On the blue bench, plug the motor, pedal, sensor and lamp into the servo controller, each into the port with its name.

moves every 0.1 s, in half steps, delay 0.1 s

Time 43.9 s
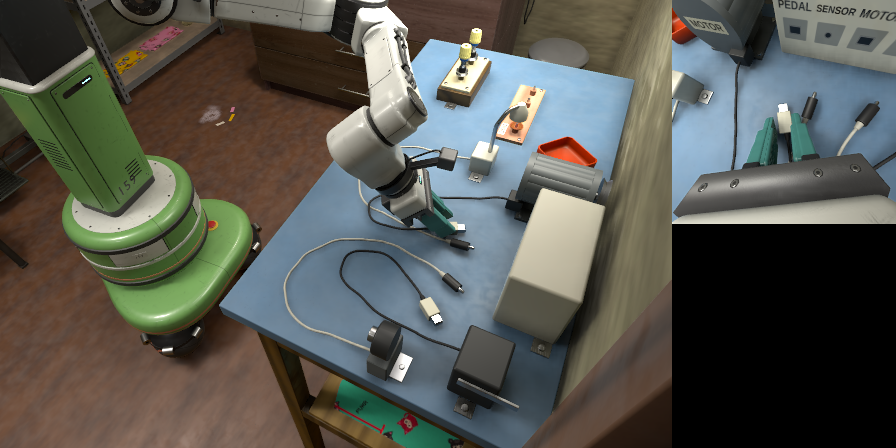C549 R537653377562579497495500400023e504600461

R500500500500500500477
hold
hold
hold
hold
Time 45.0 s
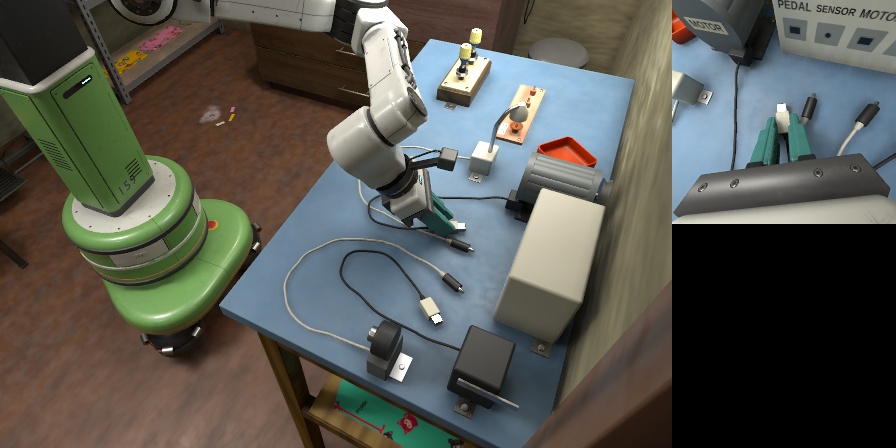C549 R537651376562579497495500400018e504598461

R501456468500528500500
R502462456500534500500
R503470449500536500500
R507482445500536500500
R512490444498536500500
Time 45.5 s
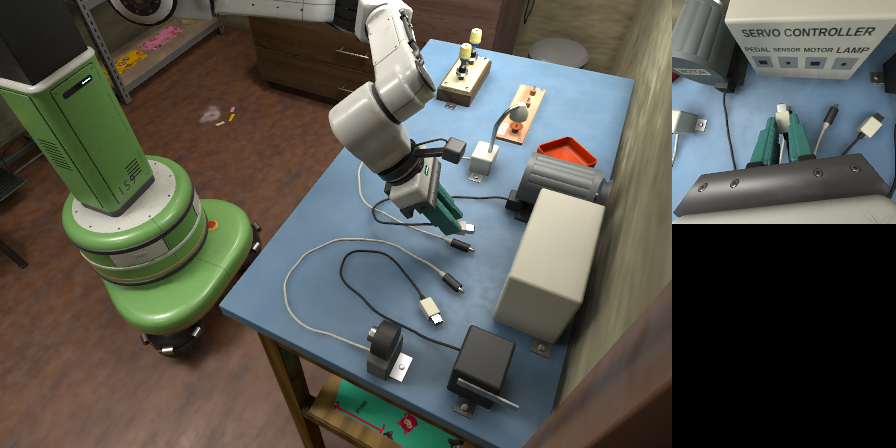C549 R537642367559579483472501404018e505593460

R523498445498530500500
R531504453500520500500
R531508467500510500500
R522508480
R513504493e501494490
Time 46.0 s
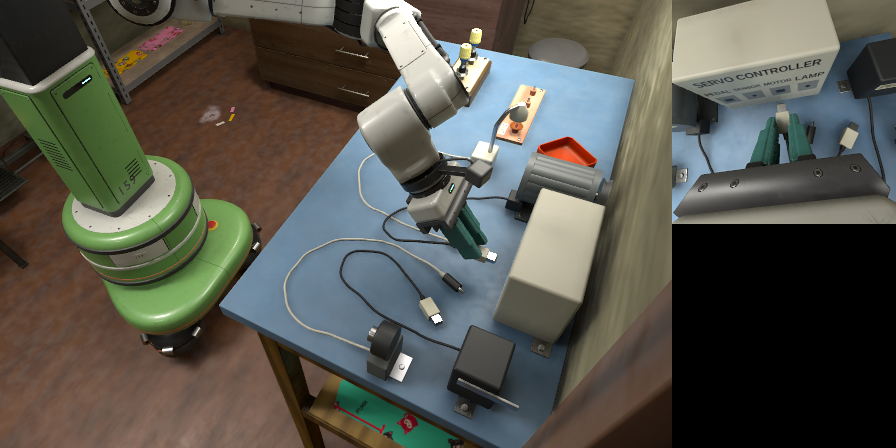C549 R544642354553579470451500413018e505594454

R506502495e502492496
Re500500500
hold
hold
hold
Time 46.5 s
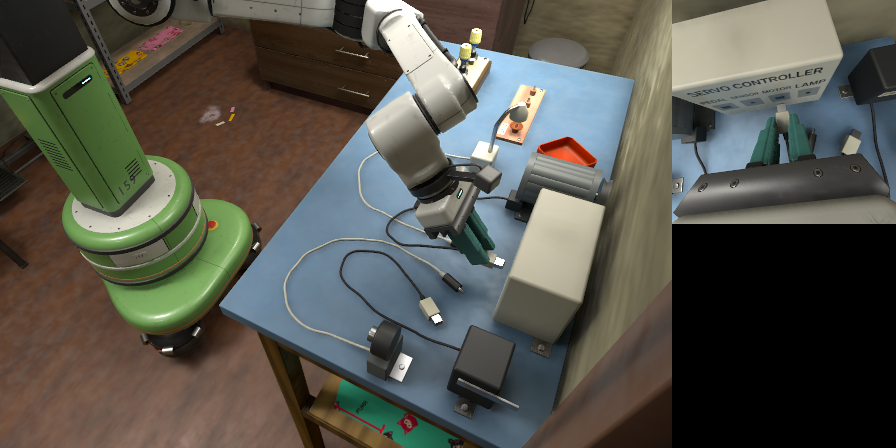C549 R545643353554579470451500413018e505593453

R504498500
R508498497
R510498495
R510498495
R510498495
R508500495
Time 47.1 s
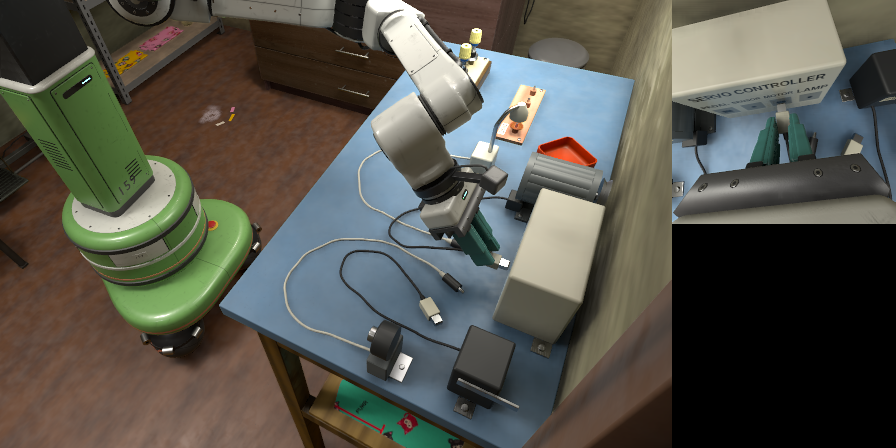C549 R547643352554579470451500413018e505593452

R510500495
R511498493
R515498492500500498500
R515498492498500496500
R517498492
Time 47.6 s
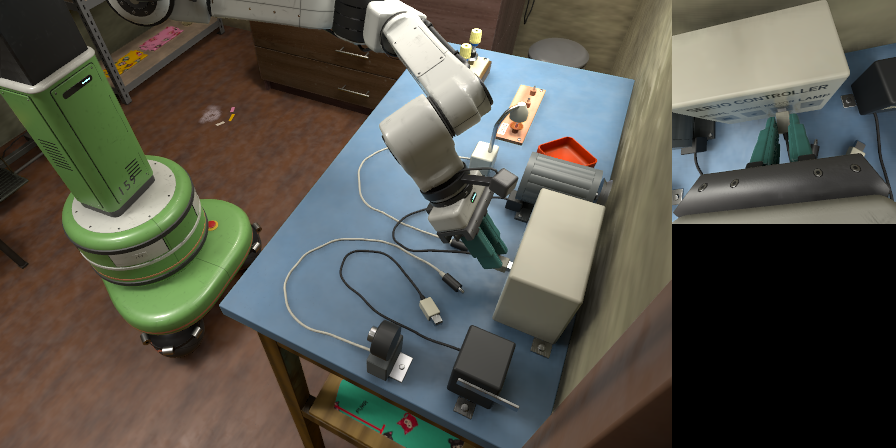C549 R550643351553579470451500413018e505593450

R519496490497500494500
R519496490
R521496490495500492500
R523496490
R521496490
R517496492495500494500
R515496492
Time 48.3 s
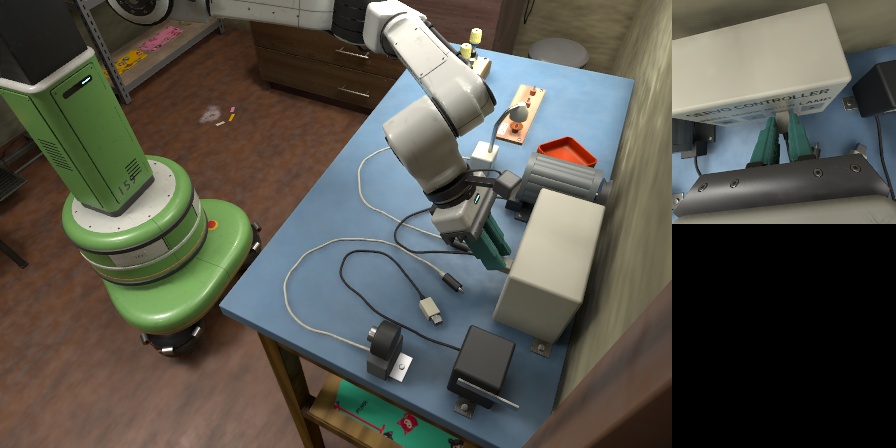C549 R550643350554579470450500413018e505593449

R513496493
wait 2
R508498497498500498500
R502498500500500500500
R500498500
R498498500
hold
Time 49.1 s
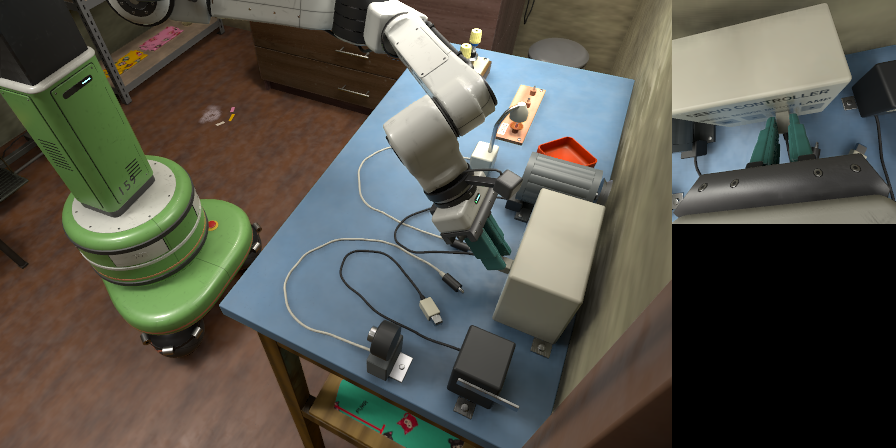C549 R550643350553579470450500413018e505593450

hold
R500498502500500500512
hold
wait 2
R498498500
hold
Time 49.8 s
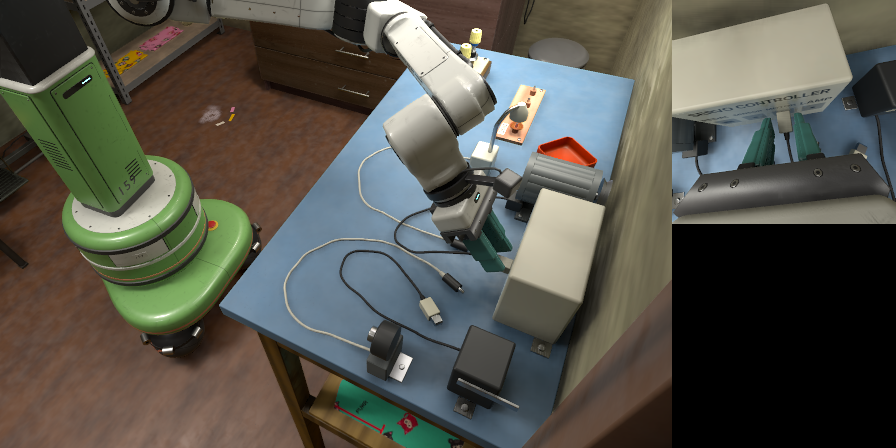C549 R550643351553579470450500413030e505593450

R494494503
R485484508
R473474513500508500500
R463472514498520498497
R457482512498530498500
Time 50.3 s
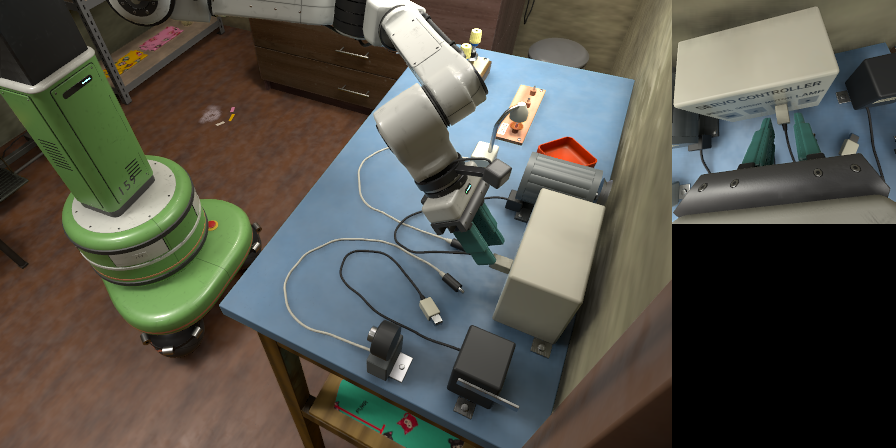C549 R545639353552578466445500417030e505592455

R449498509500534500500
R448512505500536500500e496510543
R452522503498536500500e496512537
R460524502498530500500e495518529
R470522501500520500500
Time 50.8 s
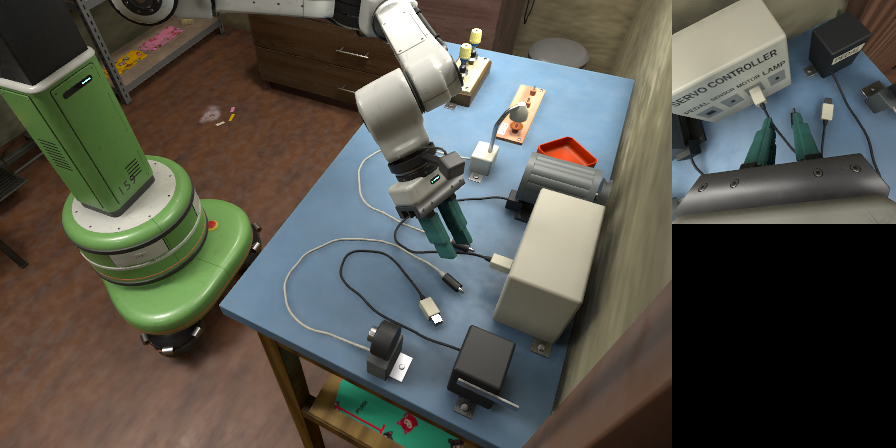C549 R533642354540578451422500437027e504595465

R482512500500510500500
R492506501500504500500
R496502500
R498502500
hold
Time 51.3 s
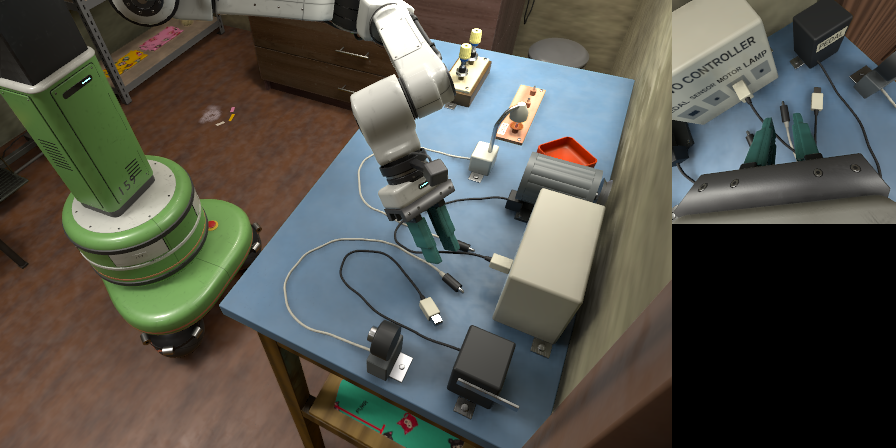C549 R530644354537578449419500441027e504596466

hold
hold
R505512493
R511526487
R514540480500498500500
R514542478
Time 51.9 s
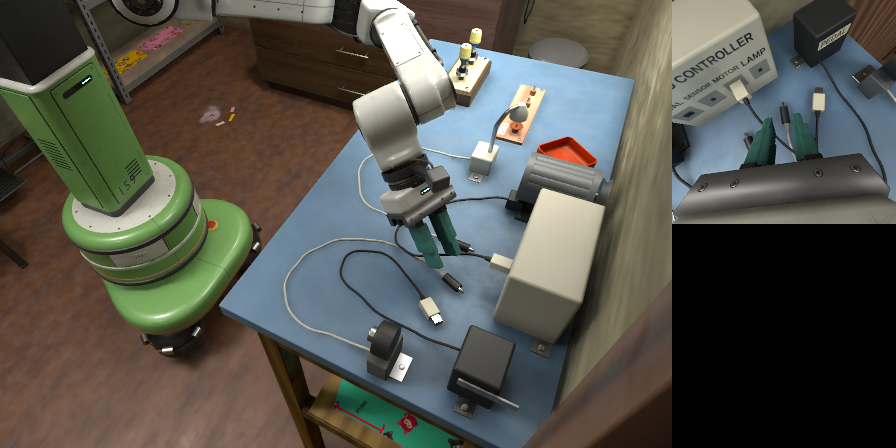C549 R531647353537578449419500441027e504598465

R512534483
R509522489
R501512494
hold
R498506500500500502473
